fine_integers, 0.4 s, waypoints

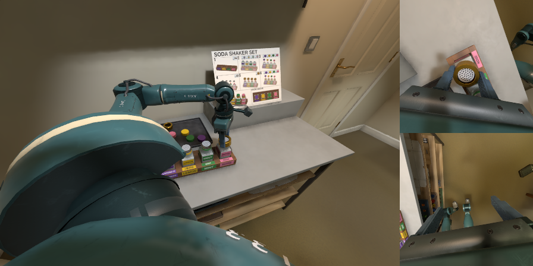R 516 -219 280, 0 0 -100, 0 -100 0, 110. L 412 342 121, 7 -13 -99, -87 -50 0, 53. Base. Head 54 40. Camera 79 69 509, 45 62 -64, 81 -59 0
51595,-21949,28015,-31410,0,-10,11000,41223,34184,12057,26486,-15371,1937,5272,0,0,0,9369,6968

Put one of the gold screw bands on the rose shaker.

51613,-21960,27998,-31413,0,-8,11000,41407,33881,11720,27053,-15723,534,4321,-46,16,1,9344,6965
